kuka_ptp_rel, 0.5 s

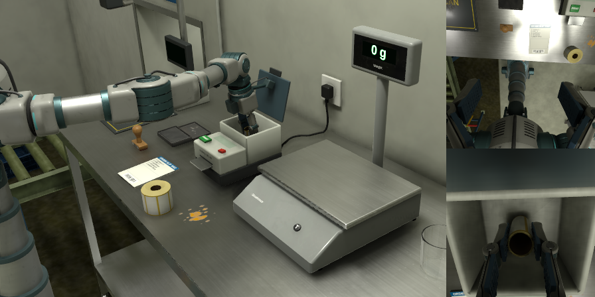R joints 91 27 -96 53 -91 76 -152, 683 -256 92, 17 0 -98, -2 -100 0, 29. L joints 149 -1 -125 59 -26 99 -134, 453 -13 474, 0 0 -100, 0 -100 0, 96. Torso joints 408. Camera -101 -1403 783, 46 76 -47, 83 -55 -8

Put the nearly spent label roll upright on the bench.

R: PTP_REL {A1 2.60, A2 0.10, A3 0.70, A4 0.16, A5 0.73, A6 2.88, A7 -0.20}
R: GRIP(21.3)
L: PTP_REL {A1 0.06, A2 0.05, A3 0.01, A4 0.11, A5 0.01, A6 -0.04, A7 0.03}
